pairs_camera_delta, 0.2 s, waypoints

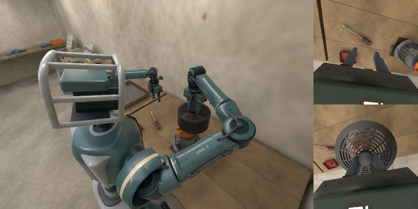R 198 26 759, 9 78 61, 63 43 -65, 41. L -3 -43 1058, 11 78 61, 64 41 -65, 50. Base. Camera 869, -10 -79 -61

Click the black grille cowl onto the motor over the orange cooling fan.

R: position x=-26 y=+19 z=+33 rotation rx=+0.3 ry=-1.0 rz=-0.3 grip=-10 | L: position x=+0 y=+0 z=+0 | base forward=+0 left=+0 turn_left=+0.0
